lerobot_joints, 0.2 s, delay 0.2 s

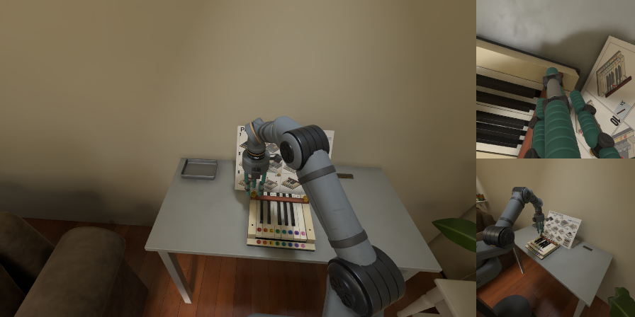R joints 22 -50 52 70 -19 68 -142, 615 158 96, 0 -1 -100, 47 88 0, 39. Torso joints 738. Base. Camera 23 176 799, 74 6 -67, 8 -100 0
{"j1.pos": 21.8, "j2.pos": -49.9, "j3.pos": 51.7, "j4.pos": 70.5, "j5.pos": -19.2, "j6.pos": 67.9, "j7.pos": -141.9, "grip.pos": 30, "t1.pos": 738.1, "forward.pos": 0.0, "left.pos": 0.0, "turn_left.pos": 0.0}

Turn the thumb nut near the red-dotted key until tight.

{"j1.pos": 22.4, "j2.pos": -50.2, "j3.pos": 52.1, "j4.pos": 70.8, "j5.pos": -18.2, "j6.pos": 66.7, "j7.pos": -142.0, "grip.pos": 30, "t1.pos": 738.1, "forward.pos": 0.0, "left.pos": 0.0, "turn_left.pos": 0.0}
